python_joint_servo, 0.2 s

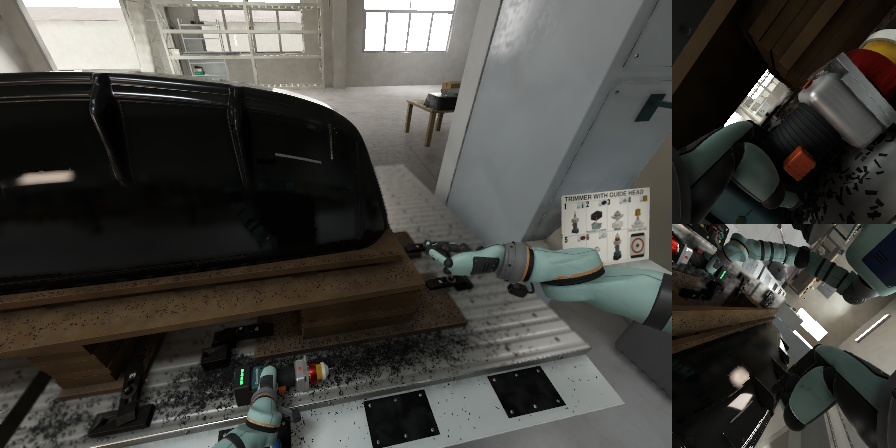R joints 68 69 -74 107 5 30 -23, 492 -79 543, 76 64 -9, -64 77 0, 0, tips 18 37 67, 15 40 105, 5 36 63. L joints 3 12 -26 59 -58 -43 115, 421 282 23, 35 19 -92, -85 -35 -40, 26, tips 12 -9 103, 19 -53 106, 4 -42 105. Torso joints 450. Base. Head 11 34. Camera 81 18 851, 81 16 -57, 20 -98 0
right.servo_j([1.187, 1.210, -1.295, 1.871, 0.079, 0.523, -0.403])
right.gripper.move(0.000)
right.move_thumb(0.018, 0.037, 0.067)
right.move_index(0.015, 0.040, 0.105)
right.move_middle(0.005, 0.036, 0.063)
left.servo_j([0.057, 0.211, -0.451, 1.026, -1.011, -0.752, 2.016])
left.gripper.move(0.026)
left.move_thumb(0.012, -0.009, 0.103)
left.move_index(0.019, -0.053, 0.106)
left.move_middle(0.004, -0.042, 0.105)
torso.move(0.450)
base.move(0.000, 0.000, 0.000)
head.move(0.200, 0.599)

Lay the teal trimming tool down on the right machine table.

right.move_index(0.015, 0.039, 0.104)
left.servo_j([0.039, 0.215, -0.443, 1.070, -0.974, -0.756, 1.962])
left.gripper.move(0.065)
left.move_thumb(0.013, 0.009, 0.103)
left.move_index(0.019, -0.078, 0.104)
left.move_middle(0.003, -0.077, 0.104)
